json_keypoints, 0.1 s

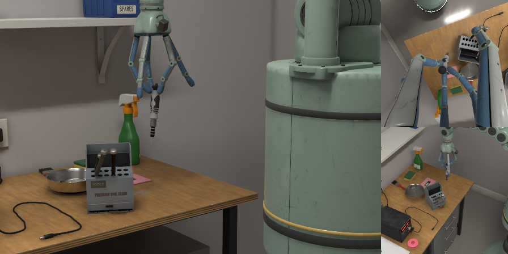R 611 -8 287, -2 -1 -100, 95 31 -2, 16, tips 0 -14 191, 102 -33 189, 7 10 190, -10 13 191, -113 -37 185. Camera -700 899 494, 77 -60 -19, -62 -79 0
{"arm": {"points": [612.9, -7.0, 407.0, 593.5, -13.8, 287.4, 627.9, -2.5, 286.6], "thumb": [0.0, -14.1, 191.2], "index": [102.2, -33.2, 189.4], "middle": [7.3, 10.1, 189.9], "ring": [-9.6, 13.2, 191.4], "little": [-113.2, -36.8, 185.4]}}

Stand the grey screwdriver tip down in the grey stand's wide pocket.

{"arm": {"points": [620.4, 6.7, 416.2, 607.3, 4.6, 296.4, 628.3, 7.9, 296.0], "thumb": [0.0, -6.6, 187.8], "index": [102.5, -33.4, 189.0], "middle": [3.3, 9.1, 188.9], "ring": [-3.3, 5.5, 188.1], "little": [-119.5, -38.8, 181.3]}}
